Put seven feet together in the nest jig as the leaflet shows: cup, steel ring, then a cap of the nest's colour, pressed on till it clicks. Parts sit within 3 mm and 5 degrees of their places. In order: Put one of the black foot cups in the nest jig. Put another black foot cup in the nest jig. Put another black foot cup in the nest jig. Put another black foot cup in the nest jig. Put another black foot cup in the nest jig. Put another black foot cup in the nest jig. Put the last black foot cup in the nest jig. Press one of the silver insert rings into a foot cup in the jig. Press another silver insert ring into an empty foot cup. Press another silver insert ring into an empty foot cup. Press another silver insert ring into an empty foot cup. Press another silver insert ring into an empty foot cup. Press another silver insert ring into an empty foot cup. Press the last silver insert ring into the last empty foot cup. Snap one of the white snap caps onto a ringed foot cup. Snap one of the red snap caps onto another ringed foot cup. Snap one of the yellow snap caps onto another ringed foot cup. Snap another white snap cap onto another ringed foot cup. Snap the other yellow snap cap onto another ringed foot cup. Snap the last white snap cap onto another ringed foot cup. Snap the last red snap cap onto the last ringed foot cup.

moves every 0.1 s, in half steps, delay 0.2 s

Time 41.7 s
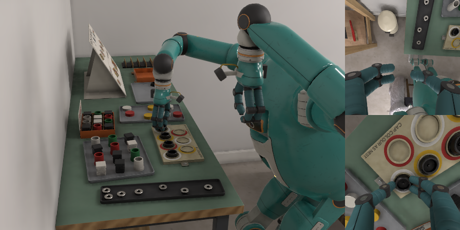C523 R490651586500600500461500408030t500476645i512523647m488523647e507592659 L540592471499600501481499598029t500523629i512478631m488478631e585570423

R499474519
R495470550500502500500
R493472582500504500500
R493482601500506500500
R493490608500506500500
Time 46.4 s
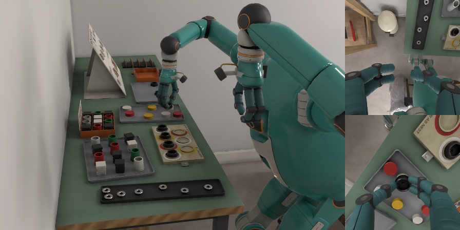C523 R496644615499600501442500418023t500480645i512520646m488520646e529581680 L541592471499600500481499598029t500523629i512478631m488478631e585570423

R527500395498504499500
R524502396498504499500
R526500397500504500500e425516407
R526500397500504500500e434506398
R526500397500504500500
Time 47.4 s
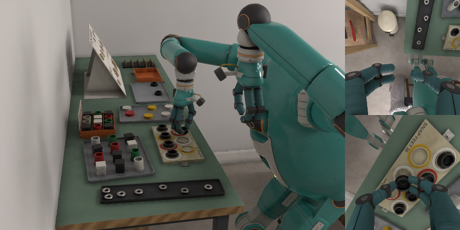C523 R510645560500600500436500423023t500480645i512520646m488520646e495591630 L540592471499600500481499598029t500523629i512478631m488478631e585570423

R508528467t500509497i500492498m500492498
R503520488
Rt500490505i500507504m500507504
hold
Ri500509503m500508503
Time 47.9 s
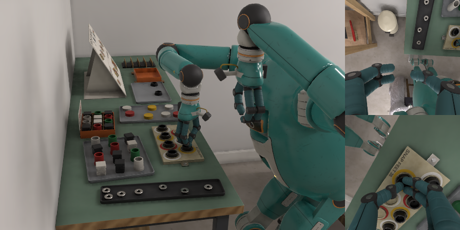C523 R512650549500600501436501423000t500494640i512507643m488508643e493594620 L540592472499600500481499598029t500523629i512478631m488478631e585570423

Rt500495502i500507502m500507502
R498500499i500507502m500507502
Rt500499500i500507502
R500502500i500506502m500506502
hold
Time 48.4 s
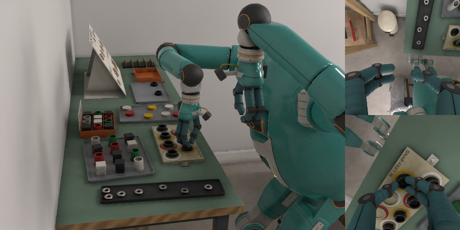C523 R512649549500600500436500423016t500483646i512515646m488515646e493594620 L540592472499600501481499598029t500523629i512478631m488478631e585570423

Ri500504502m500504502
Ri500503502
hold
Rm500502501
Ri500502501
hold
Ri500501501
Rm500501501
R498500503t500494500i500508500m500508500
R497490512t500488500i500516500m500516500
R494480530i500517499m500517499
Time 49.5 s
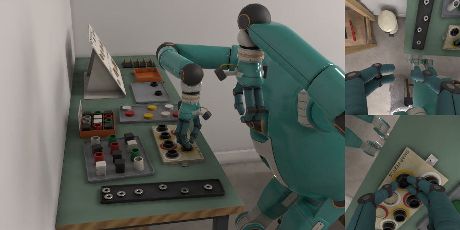C523 R513649549500600500436500423018t500482645i512517647m488517647e493593620 L541592471499600501481499598029t500523629i512478631m488478631e585570423

R487476559i500506499m500506499
R481480586i500499499m500499499
R479488599500502500500i500497500
R479496604
R476498604i500499500
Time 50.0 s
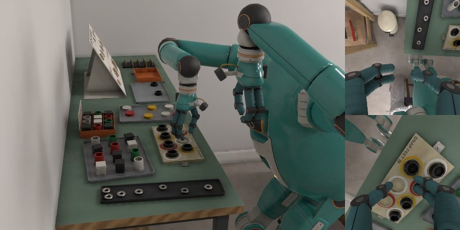C523 R509644563500600500436500423042t500471645i512530646m488530646e497591639 L540592471499600501481499598029t500523629i512478631m488478631e585570423

R476500604
R476500604501502498500
R476500604e575476593
R478500605e582470586
R478500605e587468575
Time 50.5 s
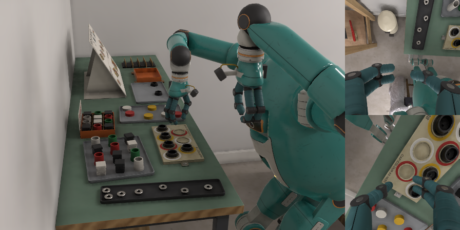C523 R503644591500600500435500424041t500471645i512529646m488529646e514587667 L540592471499600501481499598029t500523629i512478631m488478631e585570423

R476500604500502500500
R476502604
R476500604
R476498604501502503500
R478500605
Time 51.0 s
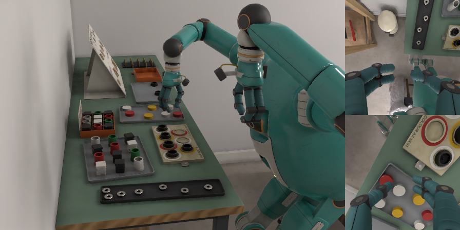C523 R497644619501600500434500425041t500471645i512529646m488529646e537578684 L540592471499600501481499598029t500523629i512478631m488478631e586570423

R478500605
R478500605
R478500605
R478500605502502501500
R479500604
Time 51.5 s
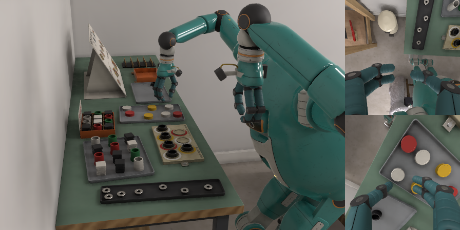C523 R491644647500600500433500425041t500471645i512529646m488529646e553571688 L540592471499600501481499598029t500523629i512478631m488478631e586570423

R479502604
R477506603
R478516598
R480524583503502499500
R488530554
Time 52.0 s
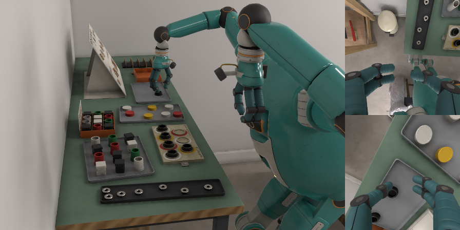C523 R485645675500600499433500426041t500471645i512529646m488529646e557570688 L540592471499600501481499598029t500523629i512478631m488478631e586570423

R495528526
R499518509
hold
hold
R502514497t500501500i500499500
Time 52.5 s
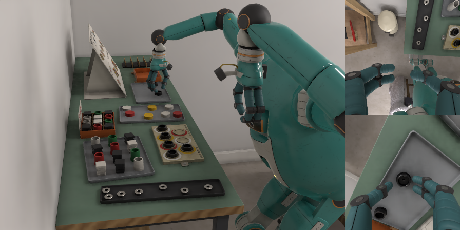C523 R483651685500600500432501427041t500471645i512529646m488529646e554571688 L540592471499600501481499598029t500523629i512478631m488478631e585570423

R503528495t500510500i500490500m500491500
Rt500512500i500488500m500489500
R500502500t500507500i500489500m500489500
Rt500501500i500499500m500501500
Rt500506498i500497499m500498499
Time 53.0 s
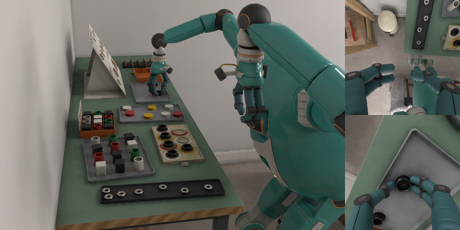C523 R484654684500600501432501427027t500478646i512522647m488523647e554572688 L540592471499600500481499598029t500523629i512478631m488478631e585570423

Rt500509497i500497498m500497498
Rt500510497i500493498m500493498
Ri500492498
R501496498t500510497i500492498m500492498
R501480496i500491498m500491498
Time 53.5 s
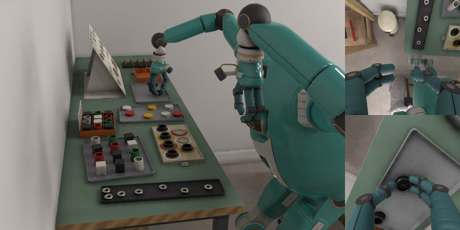C523 R484654684500600501432501427025t500479645i512521647m488523646e554572688 L540592471499600501481499598029t500523629i512478631m488478631e585570423

R503464485t500511496i500491497
R508456455t500512496i500490497m500490498e515496503
R515458423t500513495m500490497
R521472401
R525488391498500499500t500515494i500489496m500488496
